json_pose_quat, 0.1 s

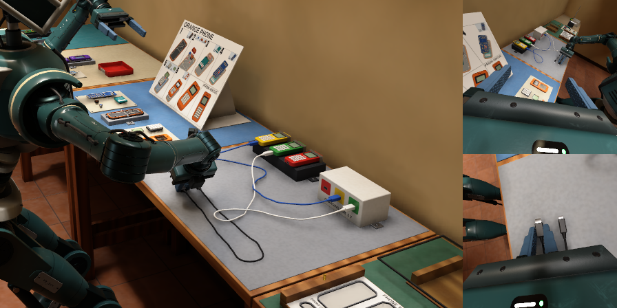R 359 -266 16, 4 62 -78, 100 -6 0, 15. L 427 243 298, 28 -89 -37, -94 -33 8, 110. Base. Camera -308 -1578 782, 48 77 -41, 86 -51 3
{"right": {"position": [0.359, -0.266, 0.016], "rotation": [0.226, -0.688, -0.646, -0.240], "gripper": 0.015}, "left": {"position": [0.427, 0.243, 0.298], "rotation": [0.352, 0.688, -0.458, 0.439], "gripper": 0.110}, "base": [0.000, 0.000, 0.000]}

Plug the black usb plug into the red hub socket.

{"right": {"position": [0.368, -0.274, 0.045], "rotation": [0.223, -0.701, -0.630, -0.249], "gripper": 0.000}}
